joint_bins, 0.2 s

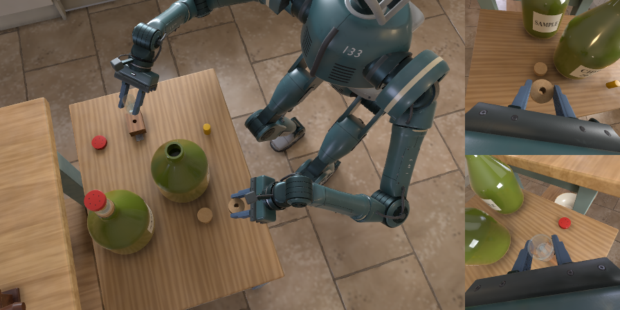R joints 41 47 -23 101 -124 73 5, 591 -290 143, 66 26 -70, 37 -93 0, 37. L joints 42 34 -33 109 -126 78 3, 542 126 120, 51 -45 -73, -67 -75 0, 42. Torso joints 274. Base. Camera 722 306 1144, -24 -27 -93, -76 65 1

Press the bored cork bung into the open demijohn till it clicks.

138 127 128 140 145 144 122 65 152 111 122 119 135 143 130 74 128 128 128 128
